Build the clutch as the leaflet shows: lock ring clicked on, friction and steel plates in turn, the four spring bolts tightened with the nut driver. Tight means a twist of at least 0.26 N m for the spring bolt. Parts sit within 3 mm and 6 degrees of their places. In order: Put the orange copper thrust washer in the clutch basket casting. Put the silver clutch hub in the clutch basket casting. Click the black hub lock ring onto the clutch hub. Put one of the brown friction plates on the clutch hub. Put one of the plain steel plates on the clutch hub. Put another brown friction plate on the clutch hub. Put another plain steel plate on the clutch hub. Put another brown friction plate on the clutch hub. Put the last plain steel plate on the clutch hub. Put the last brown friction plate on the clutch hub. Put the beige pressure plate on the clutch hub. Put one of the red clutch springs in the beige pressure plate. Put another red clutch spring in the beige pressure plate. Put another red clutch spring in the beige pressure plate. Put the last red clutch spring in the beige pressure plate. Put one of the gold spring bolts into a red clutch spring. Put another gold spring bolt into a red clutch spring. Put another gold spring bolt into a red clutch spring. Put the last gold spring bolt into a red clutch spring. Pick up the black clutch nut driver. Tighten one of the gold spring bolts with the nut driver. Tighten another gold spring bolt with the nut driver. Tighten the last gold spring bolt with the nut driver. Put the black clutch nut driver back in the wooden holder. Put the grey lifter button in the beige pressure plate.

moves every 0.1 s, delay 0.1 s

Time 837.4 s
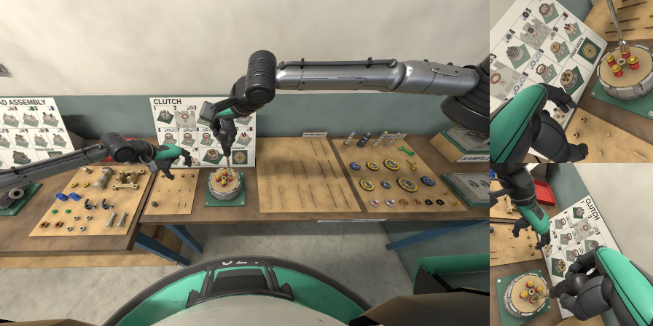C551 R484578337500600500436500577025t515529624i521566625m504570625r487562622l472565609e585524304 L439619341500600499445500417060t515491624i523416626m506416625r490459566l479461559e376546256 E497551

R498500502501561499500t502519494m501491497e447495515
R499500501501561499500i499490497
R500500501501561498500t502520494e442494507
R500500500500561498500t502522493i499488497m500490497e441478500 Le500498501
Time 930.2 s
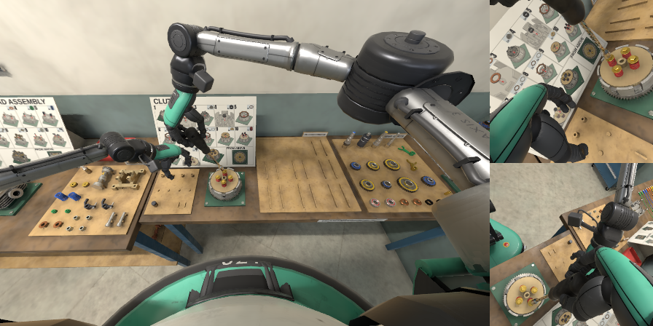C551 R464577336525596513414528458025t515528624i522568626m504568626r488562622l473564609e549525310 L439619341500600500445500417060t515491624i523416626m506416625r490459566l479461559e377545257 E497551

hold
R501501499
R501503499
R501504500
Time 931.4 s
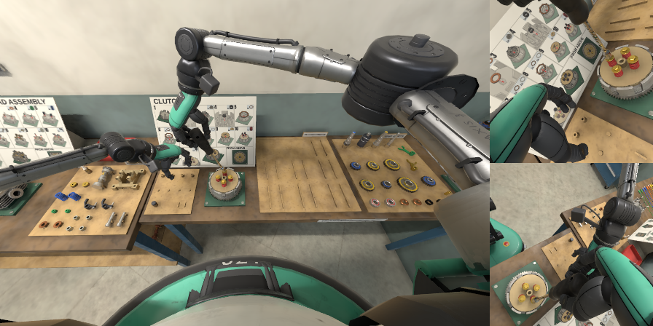C551 R467578337525596513412528462025t515528624i522568626m504568625r488562622l473564609e552526311 L439619341500600500445500417060t515491624i523416626m506416625r490459566l479461559e377545257 E497551

R501501500505518502500
R500500500506518502500e510490499
R500500500506518502500
R500501500505518502500
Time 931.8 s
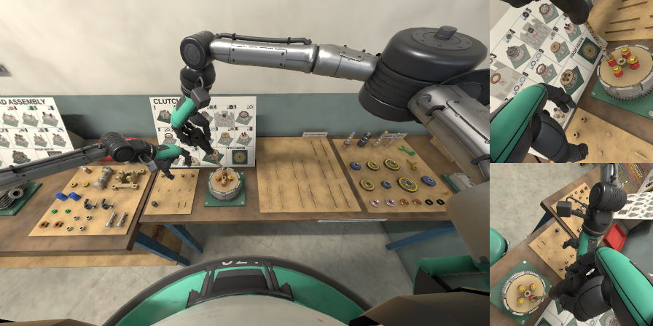C551 R467578337525596513404526488025t515528624i522567625m504568625r488562622l473564609e557524310 L439619341500600500445500417060t515491624i523416626m506416625r490459566l479461559e376545257 E497551

R502500501505518503500
R509499503502515507500e521495497
R517497507498513511500e531502496
R522497510496512513500e537507494
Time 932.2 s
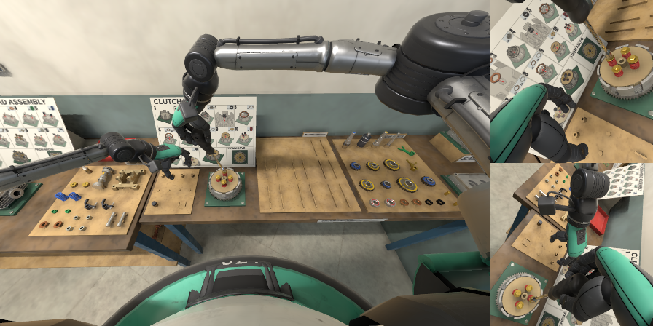C551 R468578337522597513403520514025t515528624i522567625m504568625r488562622l473564609e563521310 L439619341500600499445500417060t515491624i523416626m506416625r490459566l479461559e377545257 E497551

R522498510495511514500e535509493
R521500510495511513500e535510491
R519500509495511512500
R512501505496507507500
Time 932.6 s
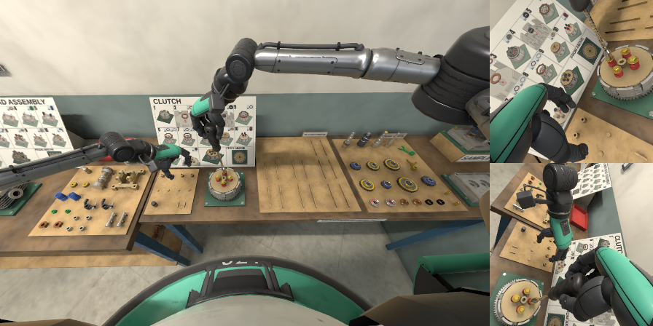C551 R476577341504600504404502530025t515528624i522567626m504568625r488562622l473564609e577524307 L439619341500600500445500417060t515491624i523416626m506416625r490459566l479461559e376545257 E497551

hold
hold
R499500500500500500500
R500500500500503500500
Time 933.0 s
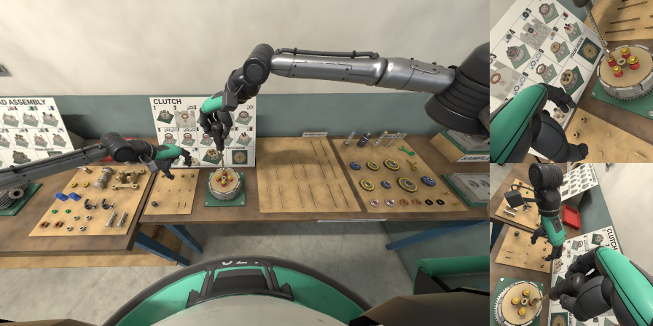C551 R478577342497600501407497535025t515528624i522567626m504568625r488562622l473564609e582526305 L439619341500600500445500417060t515491624i523416626m506416625r490459566l479461559e377545257 E497551

R500500500500518500500
R500500500500533500500e496492501
R499501500500543499500
R498500500500549499500
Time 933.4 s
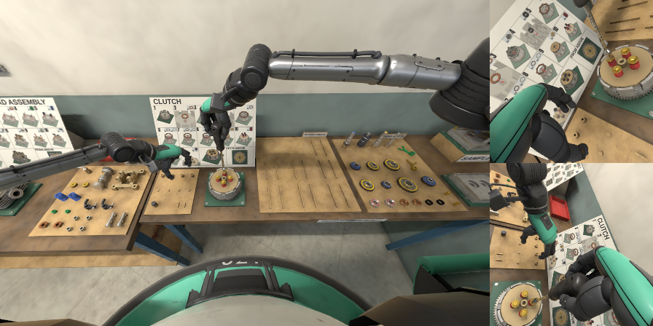C551 R478577342497600501423497563025t515528624i522567625m504568625r488562622l473564609e580523306 L439619341500600499445500417060t515491624i523416626m506416625r490459566l479461559e376545257 E497551

R498500501501553499500
R498500501501554499500e458492510
R498500501501554499500
R499499501500554500500e450497506
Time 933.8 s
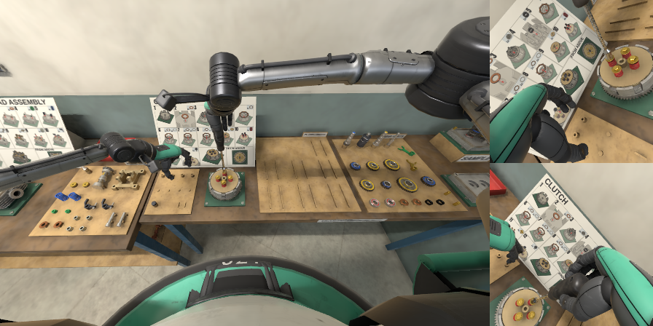C551 R478577343498600501478498598025t515528624i522567626m504568625r488562622l473564609e570521308 L439619341500600499445500417060t515491624i523416626m506416625r490459566l479461559e377545257 E497551

R499499501500554500500t503531488m501486494
R499499501500554499500e447503500
R499499500500554499500e449499496 Le500500499
R500498501501553499500
